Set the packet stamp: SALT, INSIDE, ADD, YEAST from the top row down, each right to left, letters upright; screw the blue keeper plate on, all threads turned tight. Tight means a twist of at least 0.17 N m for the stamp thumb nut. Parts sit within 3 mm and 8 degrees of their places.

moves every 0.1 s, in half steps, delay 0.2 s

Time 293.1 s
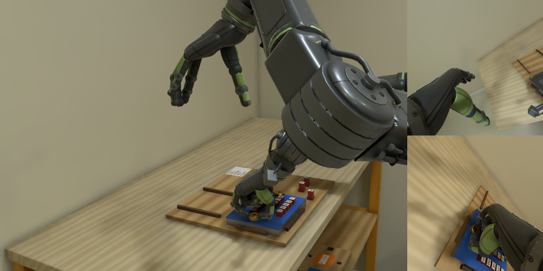C516 R525617483508599512418499557010t515529606i518563608m507544564r490541557l478540552e572558533 L505534435500600500591500459096t515512623i521394624m504394625r487393622l472396602e536525360

R499500504508592511500t504509496i502490494e476460421
R499500504508564509500t501503499i501496498e487464445
Rt500498501i500501500m500499501r500499500l500499501
R499500506500472498500t500496501i500503499e503508518
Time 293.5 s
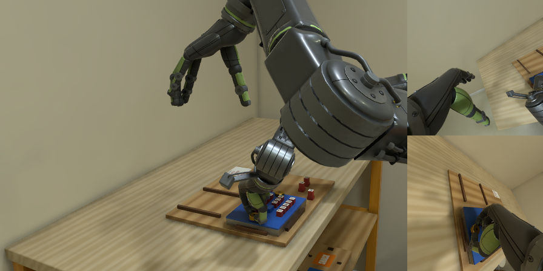C516 R525617483508599512474491596010t514529606i517564609m507545563r490542556l478541551e567557516 L505534435500600500591500459096t515512623i521394624m504394625r487393622l472396602e536525360

R501500506495430493500t500494502i499504500e511520553
R503498504494412489500t500496501e521520574
R504498501494406489500t500498499
R504498499492406489500
